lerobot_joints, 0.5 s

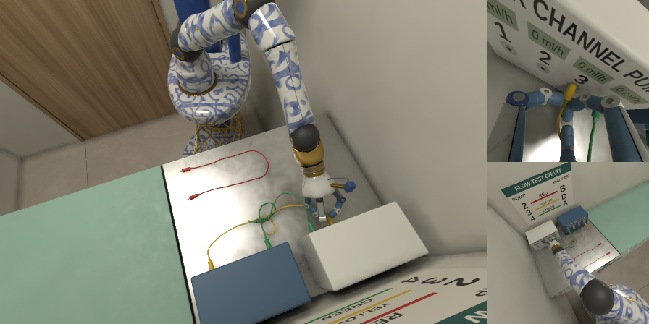R joints -61 47 -28 89 38 2 80, 621 424 46, 69 30 -65, 39 -92 -2, 4, tips 0 -15 133, 3 8 131, -7 3 131. Torso joints 504. Base. Camera 761 218 731, -43 -4 -90, 0 100 -4
{"j1.pos": -60.9, "j2.pos": 47.2, "j3.pos": -28.3, "j4.pos": 88.8, "j5.pos": 37.5, "j6.pos": 1.8, "j7.pos": 80.1, "grip.pos": 3, "thumb_x.pos": 0.0, "thumb_y.pos": -14.7, "thumb_z.pos": 133.1, "index_x.pos": 2.6, "index_y.pos": 7.9, "index_z.pos": 131.1, "middle_x.pos": -7.1, "middle_y.pos": 3.1, "middle_z.pos": 130.8, "t1.pos": 503.5, "forward.pos": 0.0, "left.pos": 0.0, "turn_left.pos": 0.0}

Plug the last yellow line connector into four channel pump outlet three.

{"j1.pos": -61.2, "j2.pos": 46.9, "j3.pos": -28.4, "j4.pos": 89.4, "j5.pos": 37.6, "j6.pos": 1.3, "j7.pos": 80.1, "grip.pos": 0, "thumb_x.pos": 0.0, "thumb_y.pos": -0.3, "thumb_z.pos": 123.7, "index_x.pos": -7.1, "index_y.pos": -4.0, "index_z.pos": 119.3, "middle_x.pos": 6.5, "middle_y.pos": -3.3, "middle_z.pos": 119.6, "t1.pos": 503.6, "forward.pos": 0.2, "left.pos": 0.1, "turn_left.pos": 0.0}
